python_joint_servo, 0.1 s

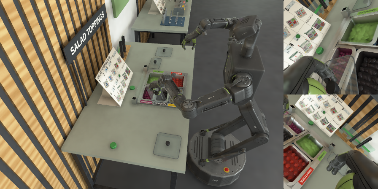R joints 69 96 -50 133 86 -70 32, 363 -339 1100, 1 0 -100, 99 15 1, 46, tips 14 16 125, 24 77 125, 7 77 125, -10 40 66, -21 39 59. L joints 73 29 -81 89 59 -57 28, 560 38 928, 0 0 -100, -81 59 0, 20, tips 16 -27 124, 23 -62 125, 6 -63 125, -10 -42 56, -22 -42 51. Torso joints 448. Base. Camera 353 1199 2019, 20 -70 -68, -97 -22 -5
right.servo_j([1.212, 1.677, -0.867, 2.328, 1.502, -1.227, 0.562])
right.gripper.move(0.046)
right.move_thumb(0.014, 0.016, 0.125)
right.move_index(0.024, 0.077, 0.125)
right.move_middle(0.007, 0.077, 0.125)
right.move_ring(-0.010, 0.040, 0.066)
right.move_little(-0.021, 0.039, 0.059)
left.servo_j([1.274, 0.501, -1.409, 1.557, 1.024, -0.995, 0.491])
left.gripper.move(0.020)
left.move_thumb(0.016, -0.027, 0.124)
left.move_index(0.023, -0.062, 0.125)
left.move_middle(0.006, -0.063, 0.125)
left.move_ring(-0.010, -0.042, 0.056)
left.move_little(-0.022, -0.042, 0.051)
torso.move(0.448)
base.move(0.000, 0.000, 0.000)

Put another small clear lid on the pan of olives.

right.servo_j([1.210, 1.679, -0.869, 2.329, 1.500, -1.224, 0.563])
right.move_middle(0.006, 0.078, 0.125)
left.servo_j([1.274, 0.465, -1.428, 1.553, 1.097, -0.957, 0.351])
left.gripper.move(0.005)
left.move_thumb(0.015, -0.043, 0.120)
left.move_index(0.022, -0.055, 0.123)
left.move_middle(0.006, -0.053, 0.122)
left.move_ring(-0.011, -0.043, 0.056)
left.move_little(-0.022, -0.041, 0.051)
torso.move(0.449)
